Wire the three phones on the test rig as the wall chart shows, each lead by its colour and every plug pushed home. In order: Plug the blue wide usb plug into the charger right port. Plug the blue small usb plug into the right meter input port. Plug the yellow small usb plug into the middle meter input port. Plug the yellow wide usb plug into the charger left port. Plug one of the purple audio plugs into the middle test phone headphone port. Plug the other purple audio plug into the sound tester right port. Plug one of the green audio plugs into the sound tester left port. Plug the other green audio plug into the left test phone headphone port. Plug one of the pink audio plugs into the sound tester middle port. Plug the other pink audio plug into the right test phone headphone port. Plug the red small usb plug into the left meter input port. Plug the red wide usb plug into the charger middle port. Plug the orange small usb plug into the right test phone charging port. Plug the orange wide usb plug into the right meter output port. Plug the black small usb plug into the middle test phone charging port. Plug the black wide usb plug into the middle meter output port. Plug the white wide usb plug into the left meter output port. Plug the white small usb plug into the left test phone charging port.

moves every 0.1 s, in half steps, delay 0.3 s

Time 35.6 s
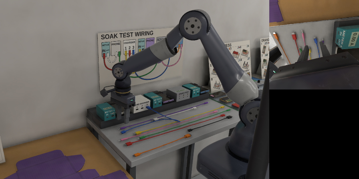C520 R486627500501600500431501573040e550520473

R503508503500500500479
R504518506
R506532508
R506544508
R506546508
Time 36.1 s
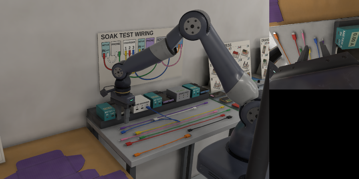C520 R486627501501600500431501573038e549520474

R504544506499502502500
R503534503
R504526501
R503516499
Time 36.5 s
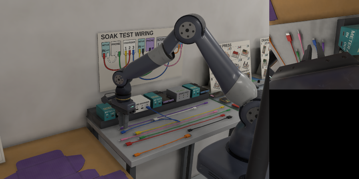C520 R487636502501600500431501573019e546524476

R503508499
R502502501
R502502501500500500481
hold
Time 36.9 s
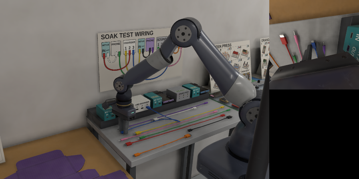C520 R487643503500600499432501573019e543527478

hold
hold
hold
hold
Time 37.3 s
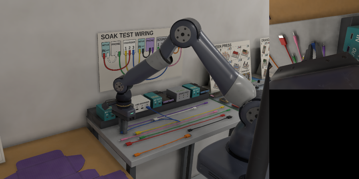C520 R486643503500600500432500573012e543527478

R512492496500502500500
R520478492500506500500
R529454489500514500500
R543434485500520500500
R561426489500526500500
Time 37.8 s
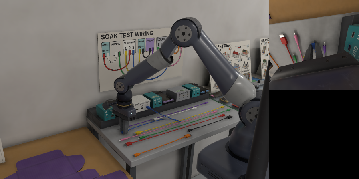C520 R488642502500600500433500574011e544527477

R575430498500532500500
R585448512498536499500
R593464526499540497500
R598480536499542497500
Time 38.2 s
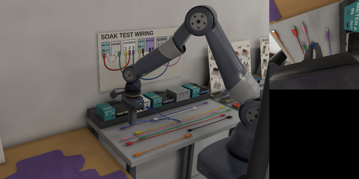C520 R498628500499600500446500584011e555516473

R598490540501540498500
R598496542501540498500
R599496545500540500500
R598496547500540500500
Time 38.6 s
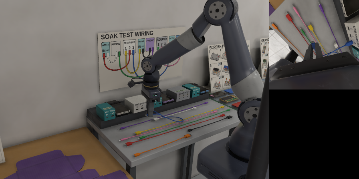C520 R518622506500600499474501597011e570507472

R594496547501540498500
R593496549501540498500
R591498555501538498500
R589498560501538498500
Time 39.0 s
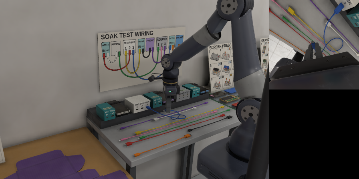C520 R540621515499600499505501600011e581504473

R585500565501540498500
R580500570501538498500
R574502574501536498500
R569504581503536499500
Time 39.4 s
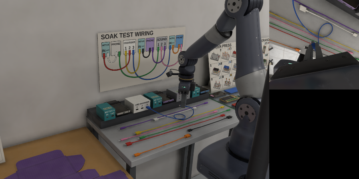C520 R559621527500600499534501594011e589503475

R566504586503534499500
R562504589501534498500
R559504588500534500500
R557506587502532501500
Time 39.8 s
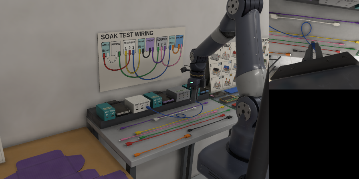C520 R575621543500600499559501581011e593505484

R554508584503530499500
R536512574501524498500
R516516563500516500500
R498520550502508501500
